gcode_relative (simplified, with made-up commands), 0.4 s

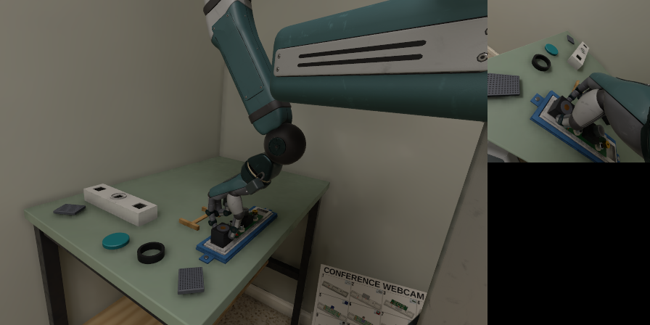R 309 139 846, -2 2 -100, 91 40 -1, 17, tips 15 24 124, 15 68 125, 7 45 63. Base. Camera -107 387 1133, 79 -55 -26, -55 -83 8

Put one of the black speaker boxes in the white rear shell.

G91 G1 X-0.4 Y-0.1 Z-6.9 A0.2 B0.0 C-0.2 S2.1
